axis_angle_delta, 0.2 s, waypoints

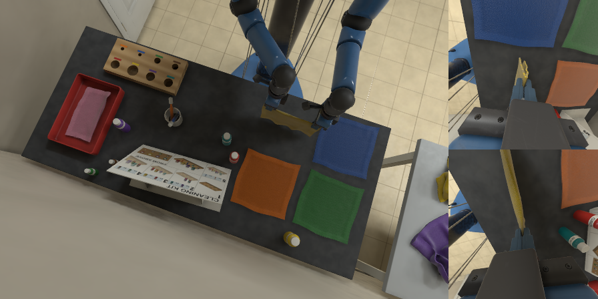R 393 5 149, 12 -2 -99, 98 -15 12, 5. L 423 203 149, 12 -2 -99, 98 -16 12, 6. Base. Camera 792 -83 1188, -17 -5 -98, -25 97 0

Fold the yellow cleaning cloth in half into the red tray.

right position: 1.1 0.2 3.8; rotation: -0.19 -0.98 -0.08 6.0; gripper: 0.0
left position: 1.2 0.2 3.8; rotation: -0.15 -0.99 -0.03 5.8; gripper: 0.0
base: 0.0 0.0 0.0
